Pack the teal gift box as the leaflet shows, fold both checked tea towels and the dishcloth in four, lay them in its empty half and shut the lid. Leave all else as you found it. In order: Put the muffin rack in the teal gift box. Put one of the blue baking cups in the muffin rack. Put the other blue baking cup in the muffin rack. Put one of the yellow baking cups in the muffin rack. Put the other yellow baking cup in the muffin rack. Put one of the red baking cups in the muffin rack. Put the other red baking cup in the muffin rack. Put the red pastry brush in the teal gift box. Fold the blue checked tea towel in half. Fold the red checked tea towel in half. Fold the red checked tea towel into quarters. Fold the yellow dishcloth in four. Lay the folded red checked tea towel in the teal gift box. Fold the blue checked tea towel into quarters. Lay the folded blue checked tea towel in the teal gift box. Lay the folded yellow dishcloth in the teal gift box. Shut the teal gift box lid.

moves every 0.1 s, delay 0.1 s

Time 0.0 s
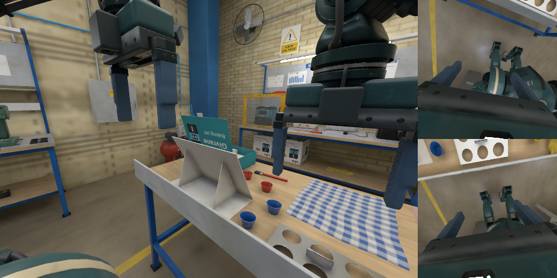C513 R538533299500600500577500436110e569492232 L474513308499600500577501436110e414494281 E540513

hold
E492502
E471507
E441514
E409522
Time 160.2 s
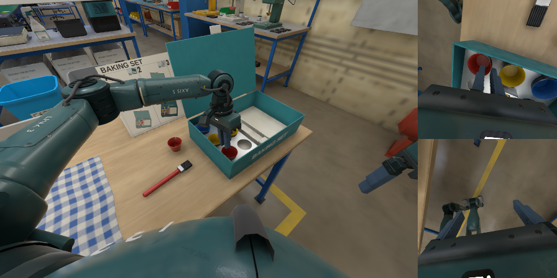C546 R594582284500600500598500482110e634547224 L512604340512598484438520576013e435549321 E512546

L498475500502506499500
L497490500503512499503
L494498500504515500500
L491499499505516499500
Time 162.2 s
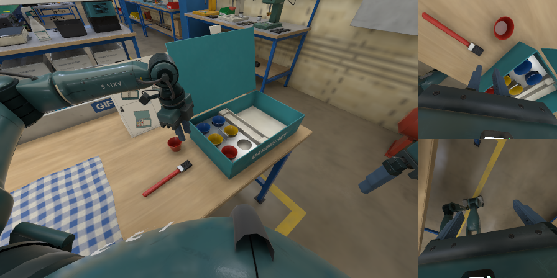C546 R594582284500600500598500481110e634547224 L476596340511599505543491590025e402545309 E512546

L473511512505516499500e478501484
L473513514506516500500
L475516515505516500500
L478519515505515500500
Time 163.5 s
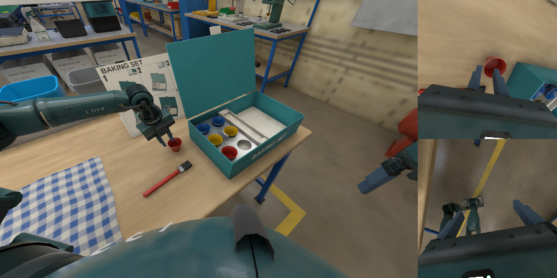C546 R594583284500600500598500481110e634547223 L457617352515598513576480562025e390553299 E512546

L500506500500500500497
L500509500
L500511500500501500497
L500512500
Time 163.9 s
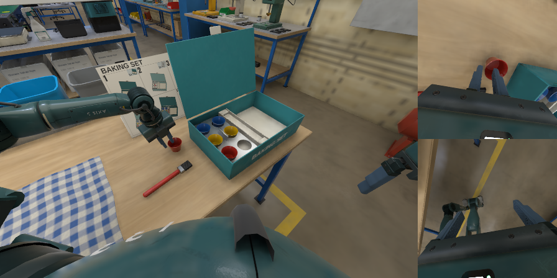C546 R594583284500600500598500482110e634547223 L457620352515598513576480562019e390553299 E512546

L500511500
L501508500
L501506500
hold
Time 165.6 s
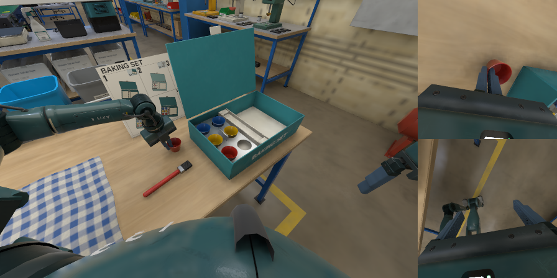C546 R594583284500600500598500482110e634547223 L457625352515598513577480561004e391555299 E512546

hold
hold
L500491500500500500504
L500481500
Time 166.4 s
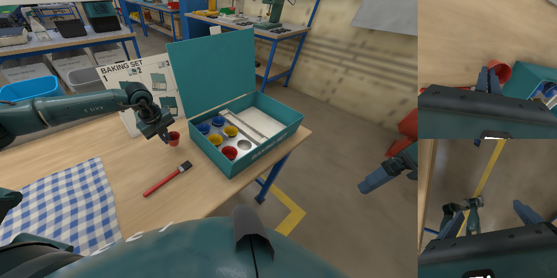C546 R594583284500600500598500482110e634547223 L458612351515598513576480561004e390551299 E512546

L510470492e501486503
L518471486
L524474483
L527477482
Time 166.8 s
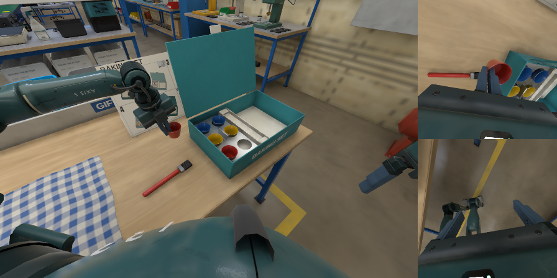C546 R594582284500600500598500482110e634547224 L462600348515598512576480562004e390546300 E512546

L528484482
L528490485
L528496489
L530499493
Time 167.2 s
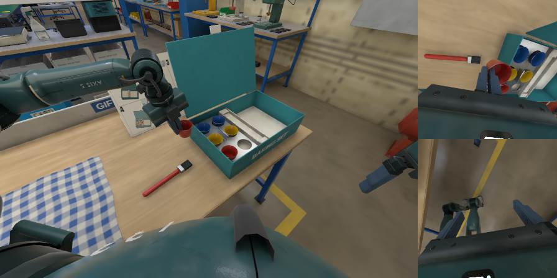C546 R594582284500600500598500481110e634547224 L474592341515598513576480562004e396543305 E512546

L533500497
L536500499
L538500501
L539499503500500499500
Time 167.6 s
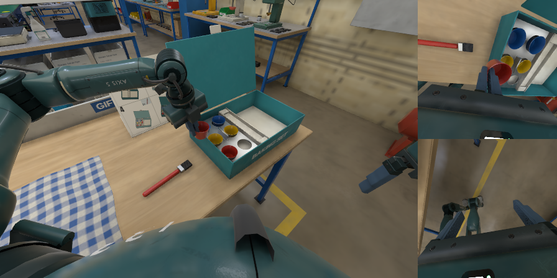C546 R594582284500600500598500482110e634547224 L488592339515598512576480562004e408543312 E512546

L540499505
L539500505
L537500505
L535500505500500500500
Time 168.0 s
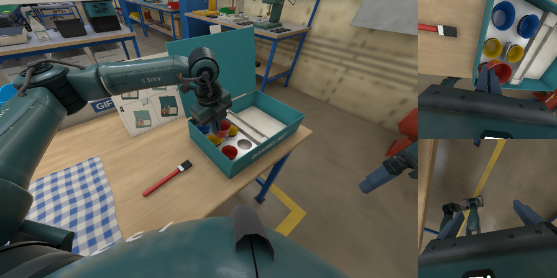C546 R594582284500600500598500482110e634547224 L508592341516598512576480562004e427543320 E512546

L532500505
L528502504
L523511503
L520522502
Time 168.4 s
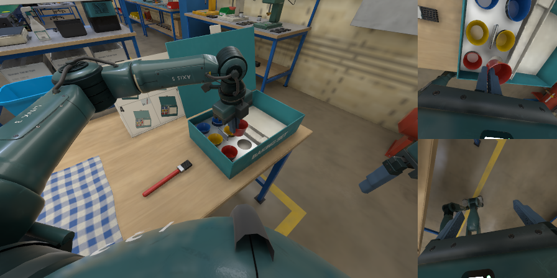C546 R594582284500600500598500482110e634547224 L521593344515598512576481562004e440544321 E512546

L514524501
L509519501
L504509501
hold
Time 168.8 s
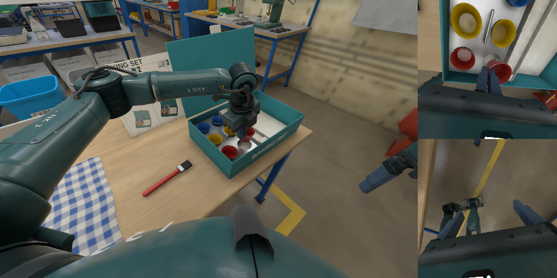C546 R594582284500600500598500482110e634547224 L526601344515598512576480562004e444548321 E512546

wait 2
L500500500
L500501500
L501504500
L501508501
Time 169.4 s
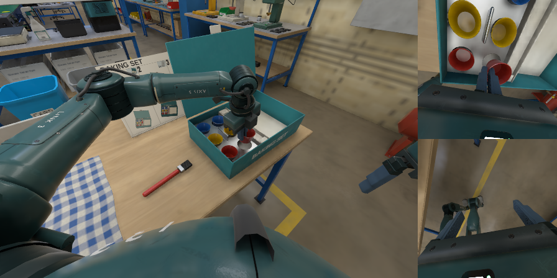C546 R594582284500600500598500482110e634547224 L526602344516598512576480562004e444548321 E512546

L501511501
L501512500
L500512500
L500512500
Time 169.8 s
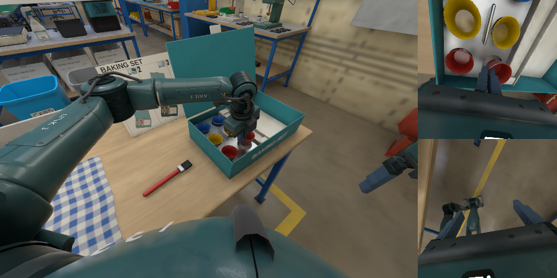C546 R594582284500600500598500481110e634547224 L527606345515598512576480562004e445550321 E512546

L500512500
L500511500
L500508500
L500504500
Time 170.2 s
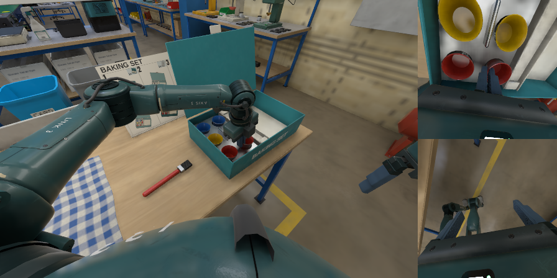C546 R594582284500600500598500482110e634547224 L527611345516598512576480562004e445553321 E512546

hold
L500500500
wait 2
L500501500
L500502500
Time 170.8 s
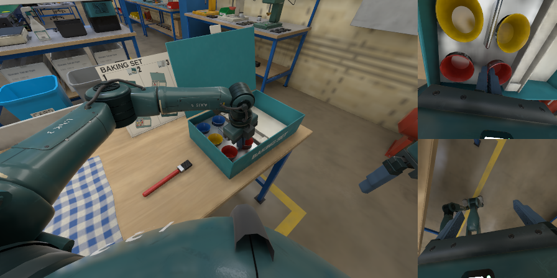C546 R594582284500600500598500482110e634547224 L527613345516598512576480562004e445553321 E512546

L500503500
L500503500
L500504500
L500500500
hold
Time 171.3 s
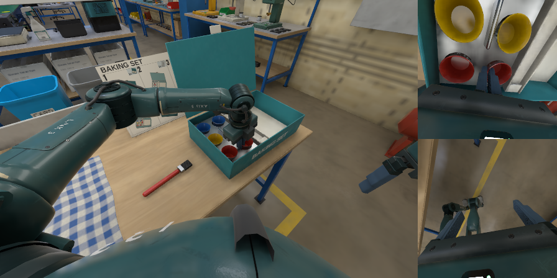C546 R594582284500600500598500482110e634547224 L527613345516598512576480562004e445554321 E512546

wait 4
L500500500500500500510
L500500500500499500509
hold
hold
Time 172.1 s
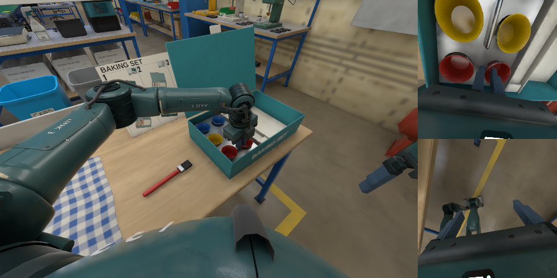C546 R594582284500600500598500482110e634547224 L527613345515598512576480562013e445554321 E512546

L500501500
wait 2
L500487500
L500473500
L500460500
L500457500500500500503
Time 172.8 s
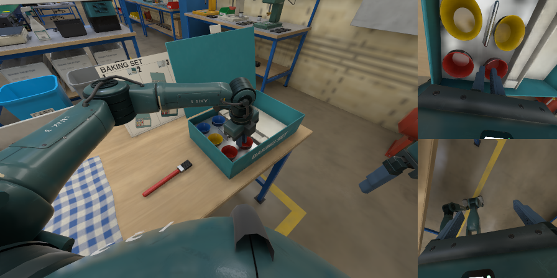C546 R594582284500600500598500482110e634547224 L527607345515598512576480562013e445551321 E512546

L499466499499496501500
L496480498498492501506
L490489495497488502500
L483492491496485502504
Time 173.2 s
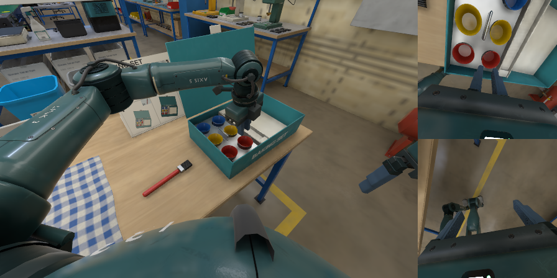C546 R594582284500600500598500481110e634547224 L526593344514598512572481567019e445544321 E512546

L477494487496484502500
L472495484496484502505
L468496482496484503500
L465497481495484503504
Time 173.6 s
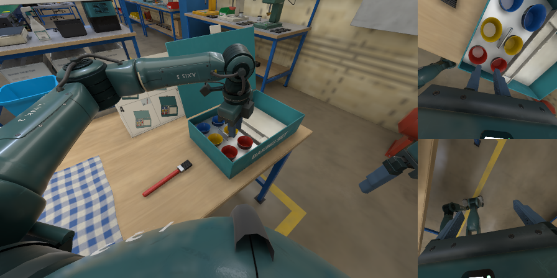C546 R594582284500600500598500482110e634547224 L517590339509599509554487583028e438542321 E512546

L462497480495484503500
L461498479496483502505
L463498479496484502500
L464498480495484503500
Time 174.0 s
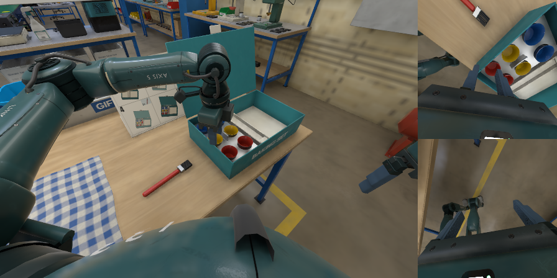C546 R594582284500600500598500482110e634547224 L501589330504600505532494594037e424542319 E512546

L467498483496484503500
L469498485497483502500
L471498487498483501500
L472498487499484501503
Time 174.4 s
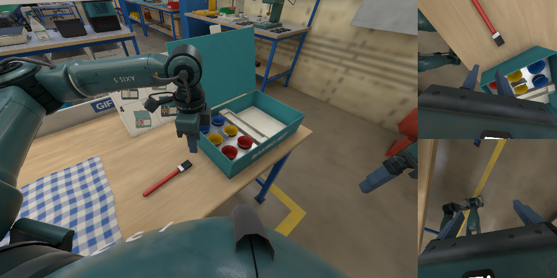C546 R594582284500600500598500481110e634547224 L486588322501600501508499600037e411541314 E512546

L473498488499484501500
L473498489499483500500
L473498489500483500500
L473499489500483501500
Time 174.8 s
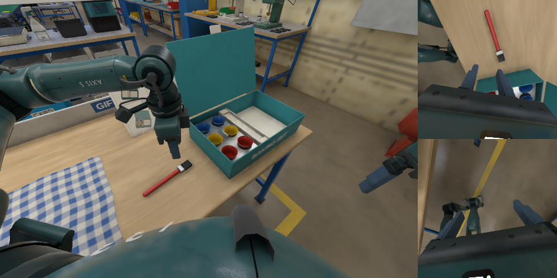C546 R594582284500600500598500482110e634547224 L472587316501600500479500598040e397541305 E512546

L473499490500483501500
L473499490499484500500
L473498490499484500500
L473498491500483501500
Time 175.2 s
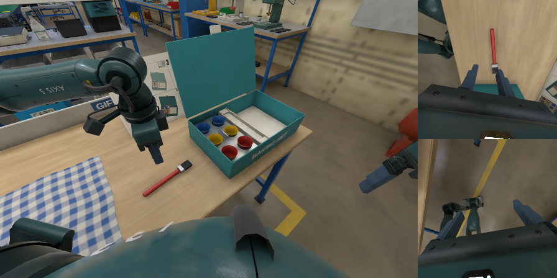C546 R594582284500600500598500482110e634547224 L462586312501600500458500591040e388541298 E512546

L473499491500483501500
L473499491500483500500
L473499492500483500500
L474500492499484500500
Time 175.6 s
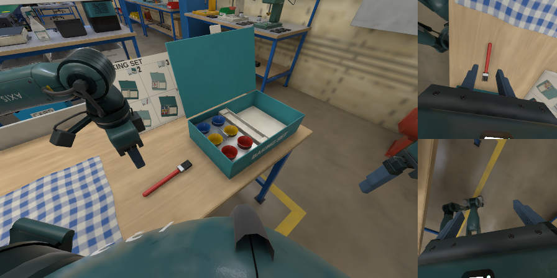C546 R594582284500600500598500482110e634547224 L449586307501600500433500575040e377542282 E512546

L474500492499484501500
L475500493500484501500
L480500495500487500500
L486500497500491500500
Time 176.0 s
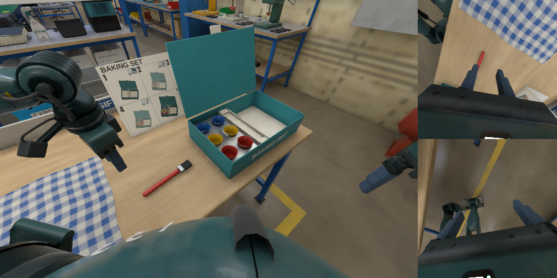C546 R594582284500600500598500482110e634547224 L439586304500600500419500559040e372542272 E512546

L493500498
hold
L500500500
hold
E498500
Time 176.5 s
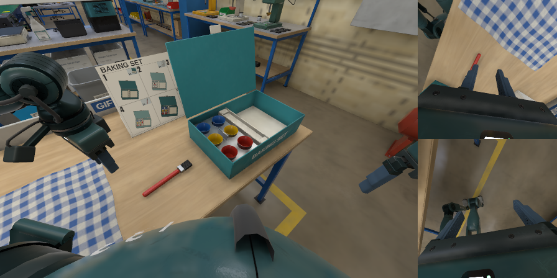C546 R594582284500600500598500481110e634547224 L435586303500600500415500552040e370542267 E512546

E482501
L500500500500499500500 E453503
E419505
E391507
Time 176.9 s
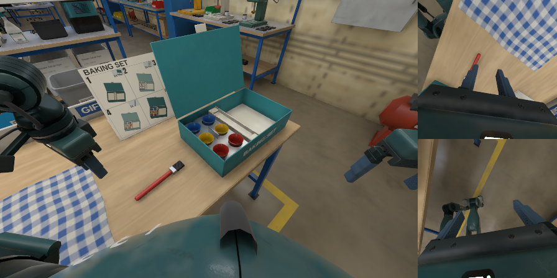C546 R583582299500600500600500498110e633547246 L424585291500600500407500537040e365542246 E502546

E379508
E385508
E409506
E444504
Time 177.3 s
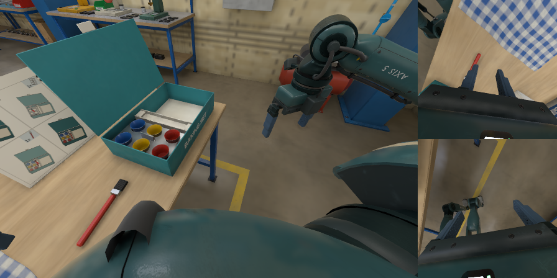C548 R545581329500600500591500541110e612546302 L404585253500600500400500493040e371541186 E477548

hold
hold
hold
hold
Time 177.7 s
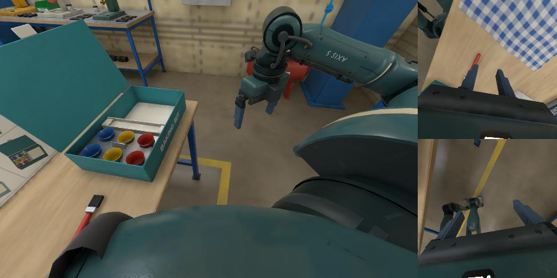C549 R530581334500600500584500553110e601546317 L401585240500600500402500479040e378541169 E469549

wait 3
B500500506
B500499516
B500499527
B499499537
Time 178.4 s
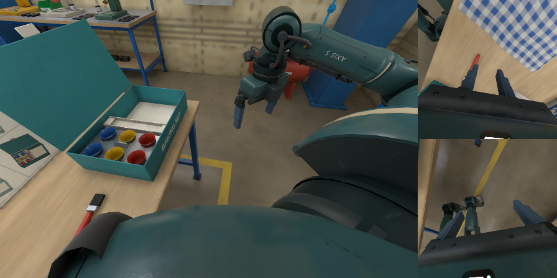C549 R530581334500600500584500553110e601546317 L401584240500600500402500479040e378541169 E469549

B499498547
B499498556
B499497563
B499497569
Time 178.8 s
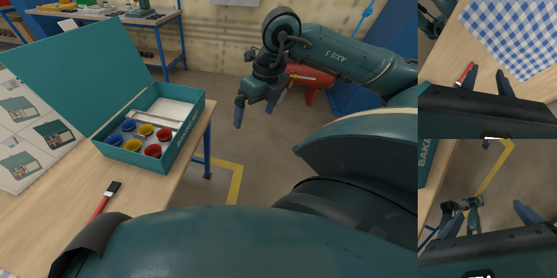C549 R530581334500600500584500553110e598546320 L401584240500600500402500479040e379541166 E469549

L500500500 B499497574
B499497577
B499497578
B499497578
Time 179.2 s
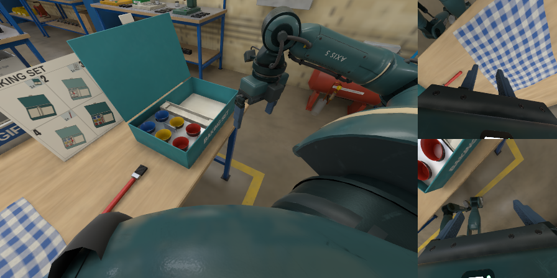C549 R530581334500600500584500553110e601546317 L401585240500600500402500479040e378541169 E469549

B499497576
B499497573
B500497567
B500498560
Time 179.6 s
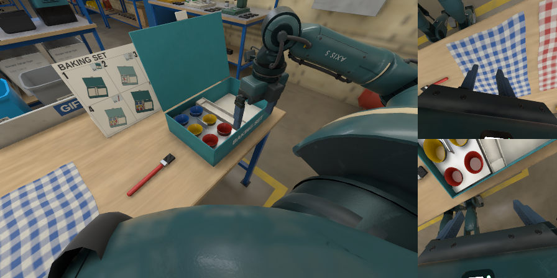C549 R530581334500600500584500553110e601546317 L401585240500600500402500479040e378541169 E469549

B499498553
B499498544
B499499534
B500499524
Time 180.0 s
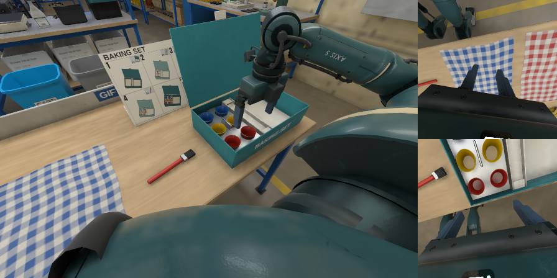C548 R530581334500600500584500553110e601546317 L401585240500600500402500479040e378541169 E469549

B500499513
hold
hold
hold
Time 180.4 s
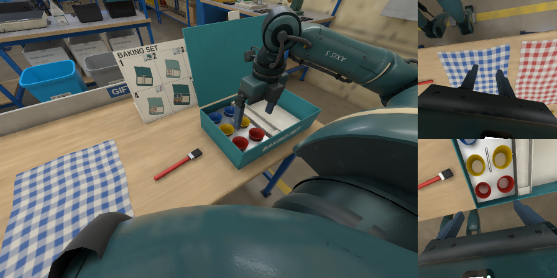C549 R530581334500600500584500553110e601546317 L401584240500600500402500479040e378541169 E469549

hold
hold
R500495500e500495500 L500495500e500495500
R500487500e500487500 L500487500e500487500
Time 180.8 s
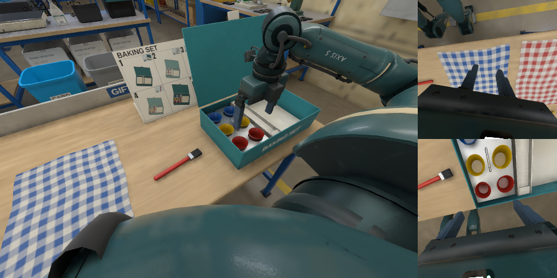C549 R530581334500600500584500554110e601546317 L401584240500600500402500479040e378541169 E469549

R500479500e500481500 L500479500e500481500
R500476500e499479501 L500476500e500479501
R500477500e499479501 L500477500e500479501
R500481500e500480500 L500481500e500480500
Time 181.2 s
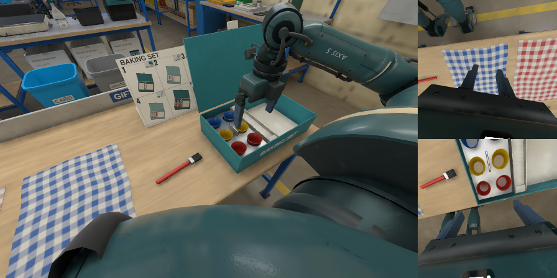C549 R530579334500600500584500554110e600546318 L401583240500600500402500479040e378541169 E469549

R500488500e501483499 L500488500e500483499
hold
hold
hold
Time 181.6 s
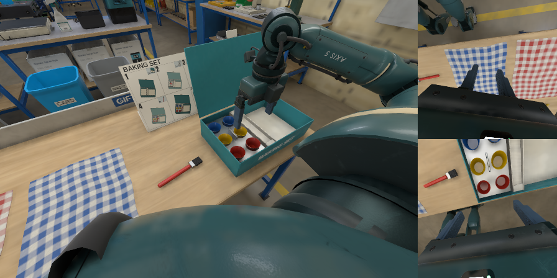C549 R530581334500600500584500553110e601546317 L401585240500600500402500479040e378541169 E469549

hold
hold
R494503499500504500495
R488507497500508500487
R482511496500512500500
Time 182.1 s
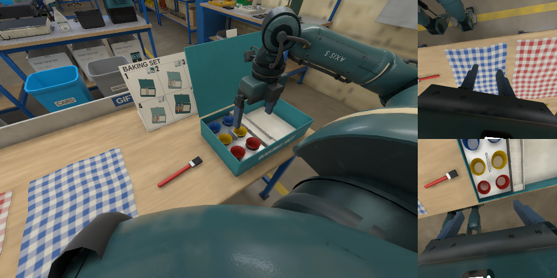C549 R529581334500600500586500552108e600547318 L401584240500600500402500479040e378541169 E469549

R478513496500516500489
R475514495500517500500
R476515495500517500492
R476516495500517501500
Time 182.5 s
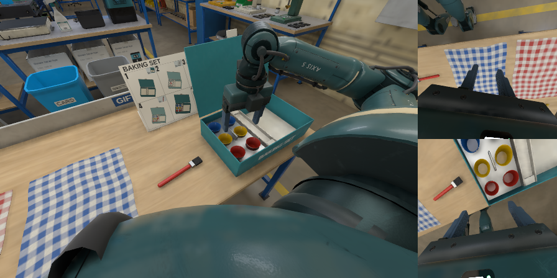C549 R520587332500600500595500532088e592552324 L401584240500600500402500479040e378541169 E469549

R476516496500516501491
R477516496499516500500
R477516497500517500491e479509510
R477517497500517501500e480508508
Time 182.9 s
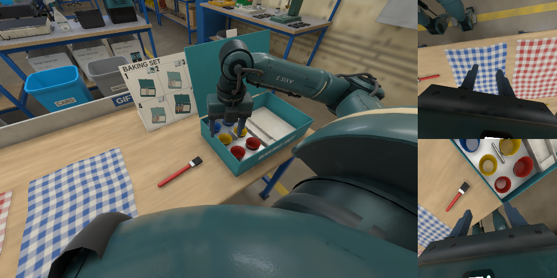C549 R510594330500600500600500507071e582559329 L401584240500600500402500479040e378541169 E469549

R477517497500517501492e479511507
R477518497500517500500
R477518497500516500494
R477518497500516501500
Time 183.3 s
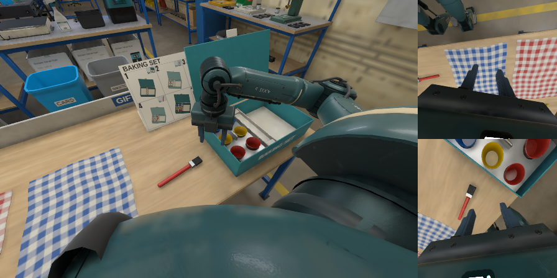C549 R499601328500600500598500481055e572563333 L401584240500600500402500479040e378541169 E469549

R477518498500517501500
R476518499500517500500
R474518499500516500495
R472518499500516501500
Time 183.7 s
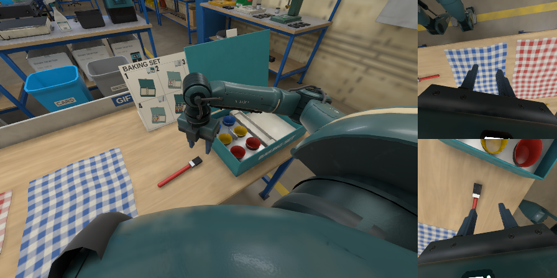C549 R489609327500600500590500457049e562569334 L401584240500600500402500479040e378541169 E469549

R473518499500517501500
R476520499500517500500
R480523499500516500496
R486526500500515501500
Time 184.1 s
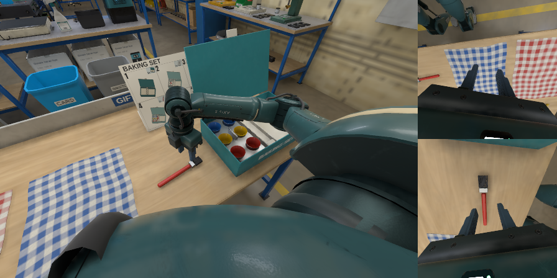C549 R477619326501600500574499433040e549577333 L401584240500600500402500479040e378541169 E469549

R492527500500513501500
R497526500500508500500
R499522500
R500512500
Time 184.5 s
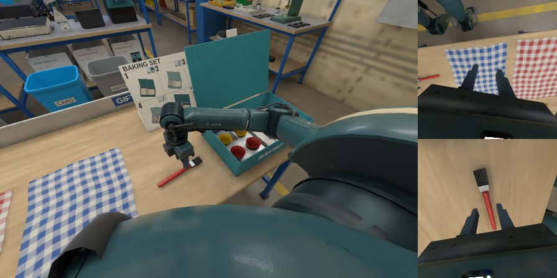C549 R474629326500600500563499422040e548581331 L401584240500600500402500479040e378541169 E469549

R500504500
hold
hold
R500505500500500500494
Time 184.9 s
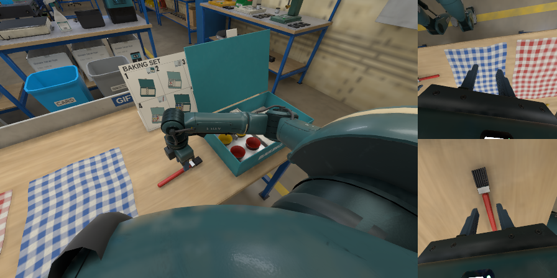C549 R474633326500600500563500422040e548582330 L401584240500600500402500479040e378541169 E469549

R499511500500500501488
R499514501
R499512501
R499507500
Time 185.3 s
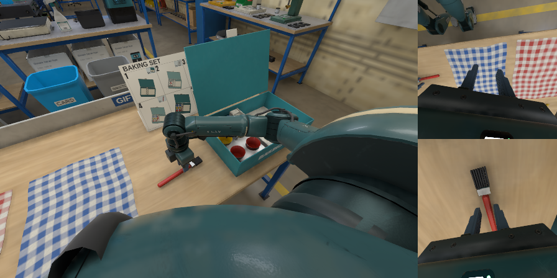C549 R473637326500600500563500422028e549583329 L401584240500600500402500479040e378541169 E469549

hold
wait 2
R500501500
R500502500
R501504500
